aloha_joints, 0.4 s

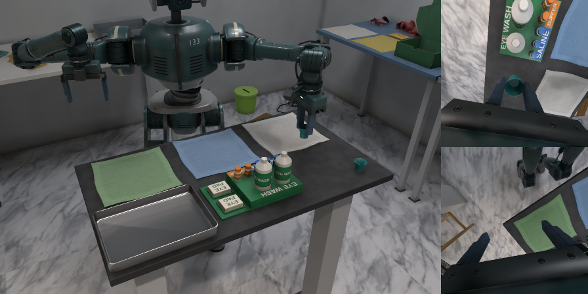R joints 103 79 -72 132 -66 110 -122, 289 -301 1025, 0 1 -100, 0 100 1, 110. L joints 95 57 -79 81 -90 106 -45, 505 377 995, -1 1 -100, -94 -35 0, 36. Torso joints 325. Base. Camera 1494 45 1575, -84 6 -54, 8 100 -1
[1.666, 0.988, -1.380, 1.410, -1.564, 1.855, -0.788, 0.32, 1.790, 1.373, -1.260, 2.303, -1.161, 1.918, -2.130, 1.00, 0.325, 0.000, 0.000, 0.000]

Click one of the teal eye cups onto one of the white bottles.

[1.664, 0.805, -1.380, 1.317, -1.574, 1.842, -0.698, 0.26, 1.790, 1.374, -1.260, 2.304, -1.161, 1.917, -2.130, 1.00, 0.325, 0.000, 0.000, 0.000]
